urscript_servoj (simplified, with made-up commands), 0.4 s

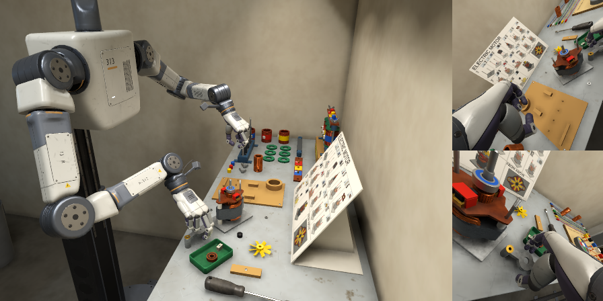R joints 16 25 -67 111 -14 -98 91, 389 -96 34, 1 -3 -100, 89 -45 2, 55, tips 15 12 124, 23 82 125, 6 82 125, -10 40 66, -21 39 60. L joints 6 60 -22 126 48 -60 14, 438 250 179, 0 0 -100, -87 50 0, 10, tips 17 -29 106, 17 -65 108, 6 -44 74, -10 -40 66, -22 -39 60. Torso joints 905. Base. Camera 668 -846 644, -22 89 -39, 97 24 -1
right: servoj([0.2710, 0.4317, -1.1615, 1.9407, -0.2505, -1.7065, 1.5838])
right: rq_move(108)
right: set_thumb([0.015, 0.012, 0.124])
right: set_index([0.023, 0.082, 0.125])
right: set_middle([0.006, 0.082, 0.125])
right: set_ring([-0.010, 0.040, 0.066])
right: set_little([-0.021, 0.039, 0.060])
left: servoj([0.0961, 1.0439, -0.3856, 2.2037, 0.8458, -1.0471, 0.2444])
left: rq_move(229)
left: set_thumb([0.017, -0.029, 0.106])
left: set_index([0.017, -0.065, 0.108])
left: set_middle([0.006, -0.044, 0.074])
left: set_ring([-0.010, -0.040, 0.066])
left: set_little([-0.022, -0.039, 0.060])
set_torso([0.905])
set_base([0.000, 0.000, 0.0000])

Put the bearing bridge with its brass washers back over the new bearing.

right: rq_move(141)
right: set_thumb([0.015, 0.018, 0.124])
right: set_index([0.023, 0.075, 0.125])
right: set_middle([0.006, 0.075, 0.125])
right: set_ring([-0.010, 0.040, 0.065])
right: set_little([-0.021, 0.039, 0.059])
left: rq_move(227)
left: set_thumb([0.017, -0.030, 0.106])
left: set_little([-0.022, -0.040, 0.059])
set_base([0.000, 0.000, 0.0002])
